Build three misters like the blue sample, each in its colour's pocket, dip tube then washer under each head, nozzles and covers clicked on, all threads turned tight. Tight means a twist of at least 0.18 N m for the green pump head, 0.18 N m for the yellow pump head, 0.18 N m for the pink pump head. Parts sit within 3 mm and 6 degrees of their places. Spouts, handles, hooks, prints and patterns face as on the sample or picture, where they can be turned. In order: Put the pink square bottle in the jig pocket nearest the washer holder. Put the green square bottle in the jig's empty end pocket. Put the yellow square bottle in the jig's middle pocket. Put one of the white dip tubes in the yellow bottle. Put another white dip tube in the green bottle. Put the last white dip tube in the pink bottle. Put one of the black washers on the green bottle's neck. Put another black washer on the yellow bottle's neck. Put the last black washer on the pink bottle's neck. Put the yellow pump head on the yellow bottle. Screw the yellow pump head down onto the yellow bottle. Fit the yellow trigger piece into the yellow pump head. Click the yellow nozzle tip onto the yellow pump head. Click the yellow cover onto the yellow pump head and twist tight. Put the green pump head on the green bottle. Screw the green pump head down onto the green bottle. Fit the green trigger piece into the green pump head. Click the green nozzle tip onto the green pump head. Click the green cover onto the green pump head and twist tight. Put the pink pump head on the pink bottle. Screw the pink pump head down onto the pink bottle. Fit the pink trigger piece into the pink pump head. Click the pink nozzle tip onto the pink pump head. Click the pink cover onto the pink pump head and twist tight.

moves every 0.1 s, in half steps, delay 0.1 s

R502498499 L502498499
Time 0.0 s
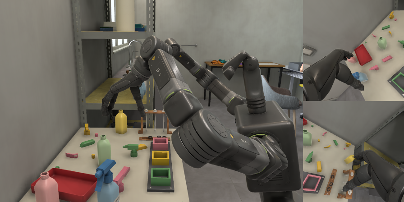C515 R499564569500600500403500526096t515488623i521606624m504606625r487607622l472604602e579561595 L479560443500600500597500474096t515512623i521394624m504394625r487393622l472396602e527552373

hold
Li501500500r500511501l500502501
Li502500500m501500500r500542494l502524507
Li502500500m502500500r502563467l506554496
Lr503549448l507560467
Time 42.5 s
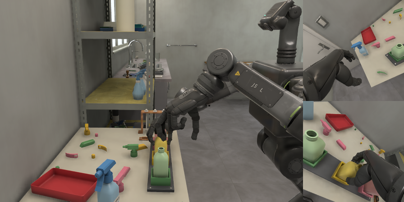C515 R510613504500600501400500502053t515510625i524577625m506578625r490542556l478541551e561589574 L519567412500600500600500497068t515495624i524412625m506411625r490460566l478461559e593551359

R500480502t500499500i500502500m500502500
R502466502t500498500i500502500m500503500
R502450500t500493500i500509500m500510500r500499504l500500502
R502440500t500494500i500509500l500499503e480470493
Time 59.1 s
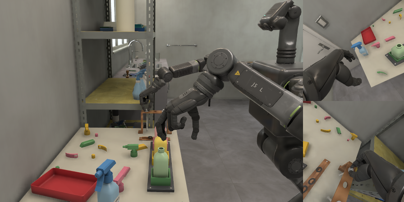C515 R493604594500600499400500503000t515535624i517556626m507544568r491540561l479540555e590541621 L519567413500600500600500497068t515495624i524412625m506411625r490460566l478461559e593551359

R502468500m500500497r500501497l500501498
R502438500e506478500 Le500502500
R502414500t502510497m500500497l500501498
R500390498m500501498r499501499l500501499
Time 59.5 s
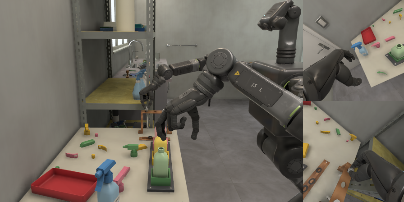C515 R493596595500600499400500503000t515535624i517556626m507544565r491541557l479541552e591537622 L519567413500600500600500497068t515495624i524412625m506411625r490460566l478461559e593551359

R502384498
R502388496
R504408486r500502499e496468492
R507432454500496500500e490468488
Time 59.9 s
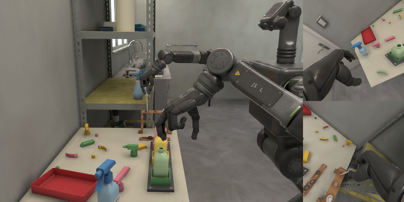C515 R494574594500600499400500503001t516534624i517556626m507545563r490542556l478542551e591532621 L519567413500600500600500497068t515495624i524412625m506411625r490460566l478461559e593551359

R511450418500492500500
R516468383500488500500
R518474367500486500500
R518480359500484500500e459468467
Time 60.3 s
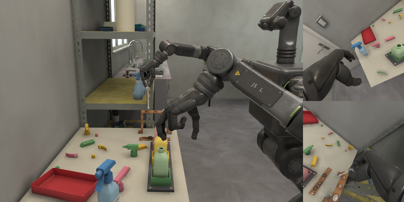C515 R496565577500600499400500497001t516534624i517556626m507545563r490543556l478542551e586527617 L519567413500600500600500497068t515495624i524412625m506411625r490460566l478461559e593551359

R518484361500484500500
R520486361500482502500
R520490359498482502500
R520490361498480502500e446472444
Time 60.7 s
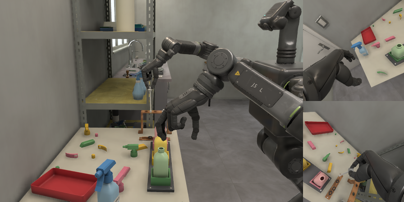C515 R499562549499600500401499485001t516534624i517556626m507545563r490543556l478542551e577521609 L519567413500600500600500497068t515495624i524412625m506411625r490460566l478461559e593551359

R520492361498480500500e446468436
R522492359500478500500e446468428
R520494359500480500500e446472422
R520494361498480502500
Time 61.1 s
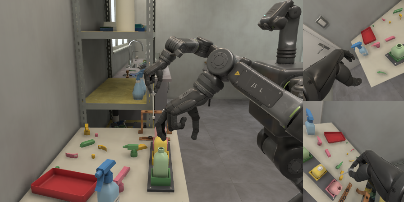C515 R503561520499600500404499471001t516534624i517556626m507545563r490543556l478542551e566515594 L519567413500600500600500497068t515495624i524412625m506411625r490460566l478461559e593551359

R520498363498482502500
R520500363498482502500e453486403
R520502363498484502500e459486397
R520506365498484500500e465490393
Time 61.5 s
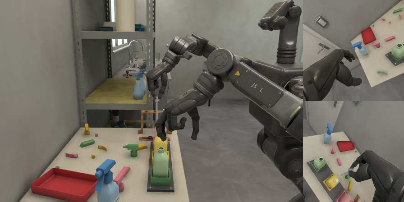C515 R506561492498600499408498460001t516534624i517556626m507545563r490543556l478542551e556512575 L519567412500600500600500497068t515495624i524412625m506411625r490460566l478461559e593551359

R520510375498488500500
R515514405498490502500
R512514438
R507512470
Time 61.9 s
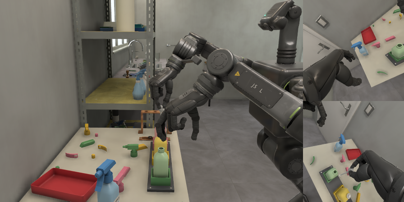C515 R509564469498600499412498452001t516534624i517556626m507545563r490543556l478542551e551512559 L519567412500600500600500497068t515495624i524412625m506411625r490460566l478461559e593551359

R504506488500500500500
R502502498
hold
R502498500
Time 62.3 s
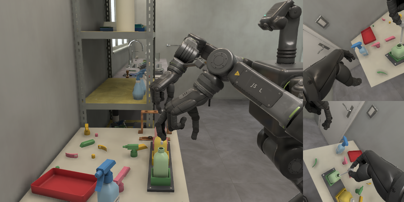C515 R510565466498600499412498452001t516534624i517556626m507545563r490543556l478542551e551513556 L519567413500600500600500497068t515495624i524412625m506411625r490460566l478461559e593551359

hold
hold
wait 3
R504498506
hold
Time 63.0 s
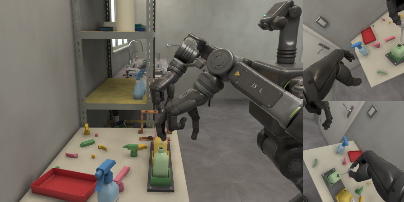C515 R510565466498600499412498452001t516534624i517556626m507545563r490543556l478542551e551513556 L519567412500600500600500497068t515495624i524412625m506411625r490460566l478461559e593551359

R502496506t503511497
hold
hold
hold
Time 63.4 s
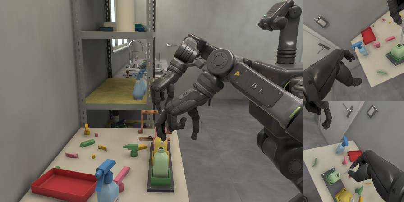C515 R510565466498600499412498452001t517534624i517556626m507545563r490543556l478542551e551513557 L519567412500600500600500497068t515495624i524412625m506411625r490460566l478461559e593551359

R502520502496498502500
R502544502494498502500
R500574502494500502500e488530502
R500590502
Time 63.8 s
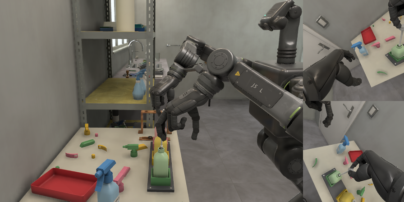C515 R510573466497600496413495452001t517534624i517556626m507545563r490543556l478542551e550517558 L519567412500600500600500497068t515495624i524412625m506411625r490460566l478461559e593551359

R502602502t500511497
R504598502
R502580502
R502558502
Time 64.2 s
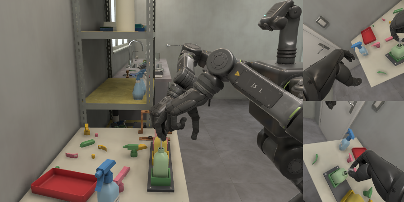C515 R509592466497600496412495452001t516534624i517556626m507545563r490543556l478542551e546527557 L519567412500600500600500497068t515495624i524412625m506411625r490460566l478461559e593551359

R502542502e494522490
R502530502e496514492
R502516502e498506494
hold
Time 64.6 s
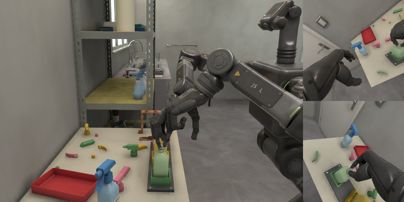C515 R510599466497600496412495452001t516534625i517556626m507545563r490543556l478542551e545530556 L519567412500600500600500497068t515495624i524412625m506411625r490460566l478461559e593551359

hold
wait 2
R502496502t500506498i500494498
Rt500499500i500499500
R502494502i500501500
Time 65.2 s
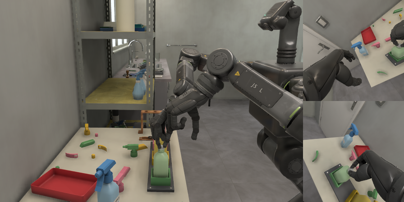C515 R510599466497600496412495452002t516534625i516556626m507545563r490543556l478542551e545530556 L519567412500600500600500497068t515495624i524412625m506411625r490460566l478461559e593551359

R502492502t500499500i500502500
R502484502t500498500i500502500
R502474506t500497500i500503500
R503462518500504500500t500493500i499509500m500500502r500498504l500499501
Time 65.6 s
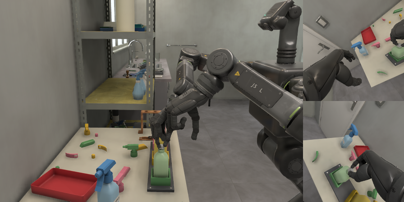C515 R510598466497600495412495452005t516532625i516558626m507545563r490543556l478542551e546529556 L519567412500600500600500497068t515495624i524412625m506411625r490460566l478461559e593551359

R503456538500508500500t499488500i499514500m500499507r500499504l501498505
R506462574500518500500i499513500m500500505r500498507l500499504e518470555
R507470608502528500500i500508499m500500502l500499503e524472575
R510478628502536498500m499499505r500501503l500500502e531476585
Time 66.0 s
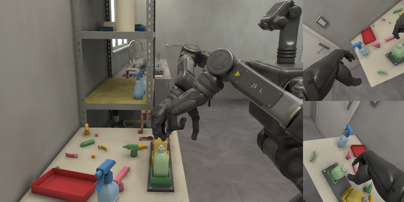C515 R510590476496600496409495460023t515520625i515573626m507544569r490541562l478540555e549523567 L519567412500600500600500497068t515495624i524412625m506411625r490460566l478461559e593551359

R512484634500542498500m499499505r500500502e535482583
R512488636500548498500m500500504r500500502l500500502e538484579
R510492634502550498500e540488575
R510492636502554496500m500500501r500499501l500500502e542494571
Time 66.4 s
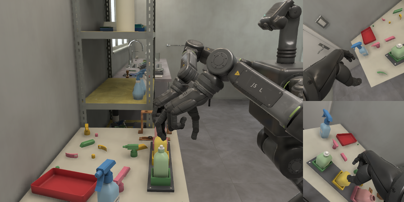C515 R512587502496600497401496488025t515519625i515575625m506543573r490541565l478540558e557520584 L519567413500600500600500497068t515495624i524412625m506411625r490460566l478461559e593551359

R510494636502556496500l501500501e544496567
R510496636502558496500l501500501e546496565
R510498636502558498500e546504561
R508498636500558498500e550506560
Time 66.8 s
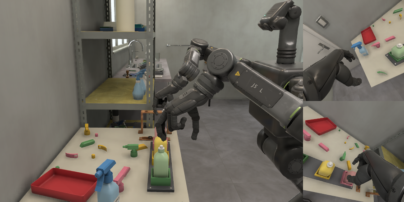C515 R514586529497600499403498526025t515519625i515575625m506543574r490540566l479540559e566520598 L519567412500600500600500497068t515495624i524412625m506411625r490460566l478461559e593551359

R510500638500558496500e552508556
R510500636500556496500
R508502636502556498500
R508506638502552498500
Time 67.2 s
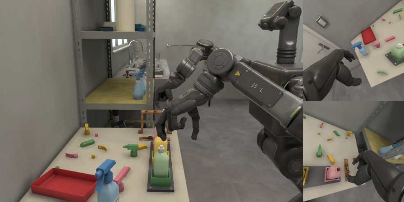C515 R516587556499600499421500561025t515519625i515575625m506543574r490540566l479540559e577523609 L519567412500600500600500497068t515495624i524412625m506411625r490460566l478461559e593551359

R508508634500546498500e557518546
R510512632500540498500
R510514622500534500500
R507522598502526500500
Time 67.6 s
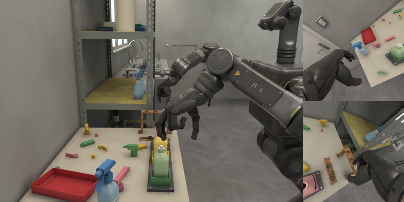C515 R517589582500600499443501582025t515519625i515575625m506543574r490540566l479540559e589528618 L519567413500600500600500497068t515495624i524412625m506411625r490460566l478461559e593551359

R504522568500518500500
R503516532
R502504510
R500500500502500500500
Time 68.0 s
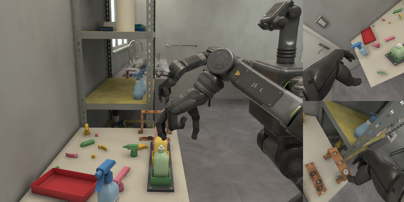C515 R518593594500600498452501588025t515519625i515575625m506543574r490540566l479540559e592531621 L519567413500600500600500497068t515495624i524412625m506411625r490460566l478461559e593551359

hold
hold
R502512498t500506500i500496501
R502528498
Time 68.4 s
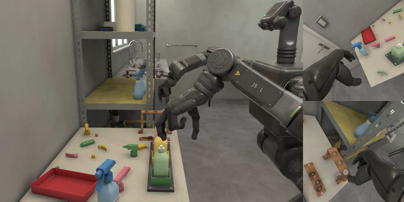C515 R518593594500600499452500588025t515519625i515574625m506543574r490540566l479540559e592531621 L519567413500600500600500497068t515495624i524412625m506411625r490460566l478461559e593551359

R502540498500500498500t500506500i500495500
R500542500t500505500i500493500e488502494
R500536500t500505500i500493500e490506496
R500526500t500505500i500494500e494508498
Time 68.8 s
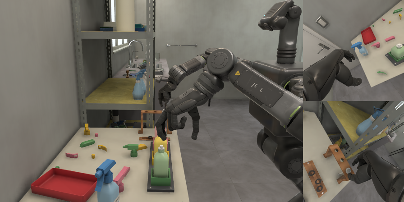C515 R518601594501600499452501588014t515527625i516567626m506543574r490540566l479540559e590533620 L519567413500600500600500497068t515495624i524412625m506411625r490460566l478461559e593551359

R502516500t500505500i500493500e498506500
Rt500505500i500493500
Rt500505500i501493500
Rt500505499i501492499
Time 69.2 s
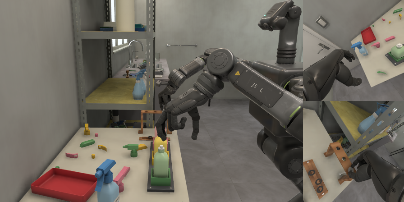C515 R518603594500600499452501588004t515533625i516560626m506543574r490540566l479540559e589533620 L519567413500600500600500497068t515495624i524412625m506411625r490460566l478461559e593551359

Rt500501500i501492499
Rt500505498i501494498
Rt500509497i501491496m500500498r500501498l500500499
R502492500t501514496i502487495m500500497r500500497l500500497
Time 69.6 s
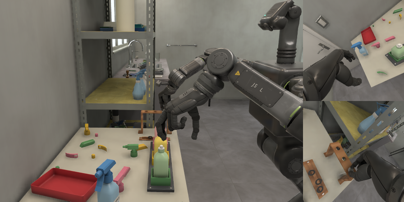C515 R518603594500600499452501588001t515534625i516557626m506543574r490540566l479540559e589533620 L519567413500600500600500497068t515495624i524412625m506411625r490460566l478461559e593551359

R502480500t501513496m500500497r500500497
R502456500m500500497r500500497l501501498
R502432500m500500497r500500497l501501498
R500408500m500500497r500500497l501501498
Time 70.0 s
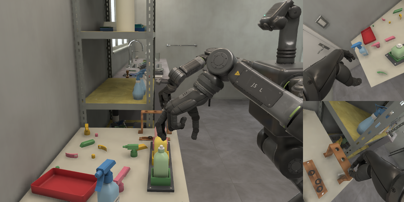C515 R518600594501600499452501588000t515535624i516556626m506544571r490540562l479540556e590533620 L519567413500600500600500497068t515495624i524412625m506411625r490460566l478461559e593551359

R500394498t501510497i502489496m500500497r500500497l500500498e512466498
R500386498t500506498i501492497m500500497r500501497l500500498e510458494
R500392496t500505499i501494498m500500497r499501499
R497410480m500501499r499502500
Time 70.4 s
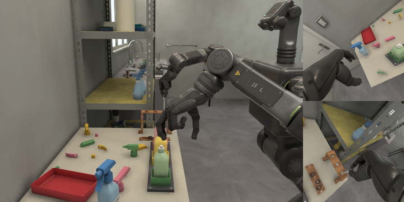C515 R518577594500600499452501588001t515534624i516556626m506544566r491541558l479541553e593525620 L519567413500600500600500497068t515495624i524412625m506411625r490460566l478461559e593551359

R495430452502502500500
R487446418t501507498m500500501r500501501l500500501
R485462388e434448440
R484474370502500500500e426448426
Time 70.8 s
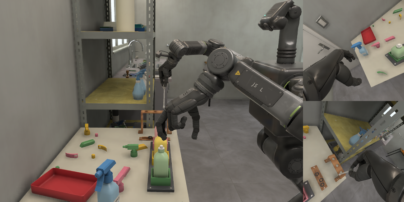C515 R517565585500600500453500588001t515534625i516556626m506544566r490542559l479541553e588519615 L519567413500600500600500497068t515495624i524412625m506411625r490460566l478461559e593551359

R484482364t501506498e425444412
R484492368502502500500t501507498i501492498e431446402
R484500372t501508497i501491497m500500499r500500499l500500499e435456398
R489510394t501509497i501490496m500500498r500500498e445478414
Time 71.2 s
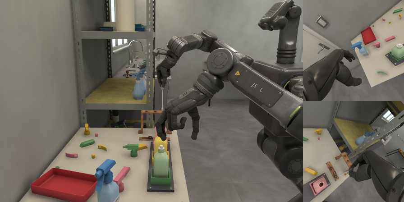C515 R514561559500600502454499589001t515535624i516557626m506544566r490542559l478541554e574508598 L519567413500600500600500497068t515495624i524412625m506411625r490460566l478461559e593551359

R492520428t501511497i502489496m500501498l500501498
R497520462500500502500t502512497i502489496m500501498r500501498
R500514484t502513496i502488496
R502506494m500500499l500500499
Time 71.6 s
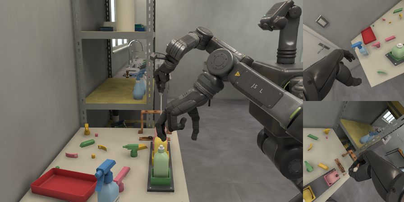C515 R511565542500600503454497589001t515535624i516556626m506545564r490543557l478542552e564506585 L519567412500600500600500497068t515495624i524412625m506411625r490460566l478461559e593551359

R502502498498500500500t501510497i502489496m500500499
Rt500506498i501493497
Rt501505499i501494498m500499501r500500501l501500501
Rm500499502r500499502l501499502
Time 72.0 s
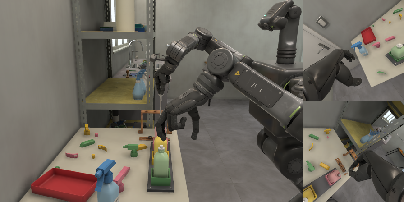C515 R511566541500600502454498589001t515535624i516556626m506545563r490543557l478542551e564506584 L519567412500600500600500497068t515495624i524412625m506411625r490460566l478461559e593551359

Rm500499503
R502498502
R502502502
R502520502502500504500
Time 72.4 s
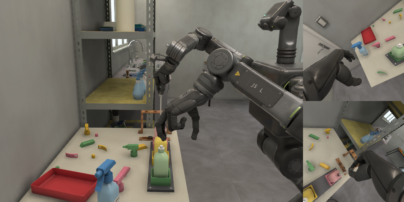C515 R511566541500600502454498589001t516535625i516557626m506544566r490542558l478541553e564506584 L519567412500600500600500497068t515495624i524412625m506411625r490460566l478461559e593551359

R502542502502500506500
R502570502502500506500
R502590504e478536497
R502600504e476538493
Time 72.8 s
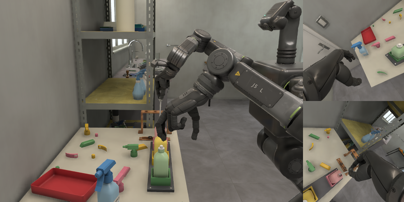C515 R511576541497600503454495589001t516535625i516557626m506544566r490542559l478541553e561511584 L519567412500600500600500497068t515495624i524412625m506411625r490460566l478461559e593551359

R502598504
R502580502t500507498i501493498r500500501l500500501
R502560502t500506498
R502542502
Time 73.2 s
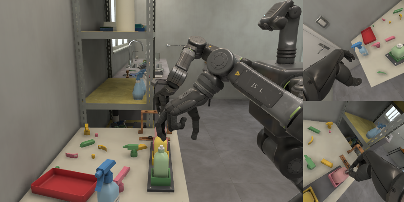C515 R511593541496600503454495589001t516535625i516557626m506544566r490542559l478541553e557518583 L519567412500600500600500497068t515495624i524412625m506411625r490460566l478461559e593551359

R502528502
R502516502
hold
hold
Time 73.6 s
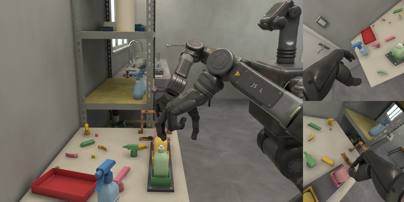C515 R511599541496600503454495589001t515535624i516557626m506544566r490542559l478541554e555522582 L519567412500600500600500497068t515495624i524412625m506411625r490460566l478461559e593551359

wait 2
R502498502t501504499i501495499
R502496502t500501500i500498500
Rt500499500i500501500
R502494502t500499500
